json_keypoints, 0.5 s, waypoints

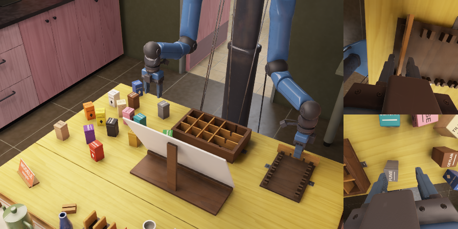R 435 -220 149, 1 0 -100, 0 -100 0, 62. L 353 477 44, 0 1 -100, 100 0 0, 28. Base. Camera 1581 624 1074, -67 -43 -60, -54 84 0
{"right": {"points": [434.5, -219.5, 268.7, 435.3, -178.9, 148.5, 435.3, -260.9, 148.8]}, "left": {"points": [352.5, 475.9, 163.8, 376.4, 476.5, 43.8, 328.6, 476.6, 43.8]}, "base": [0.0, 0.0, 0.000]}

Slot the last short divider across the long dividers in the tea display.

{"right": {"points": [435.5, -219.7, 268.9, 435.5, -178.7, 148.9, 435.5, -260.7, 149.0]}, "left": {"points": [352.8, 475.6, 164.2, 362.6, 476.6, 44.2, 342.6, 476.7, 44.2]}, "base": [-0.4, -0.1, 0.000]}
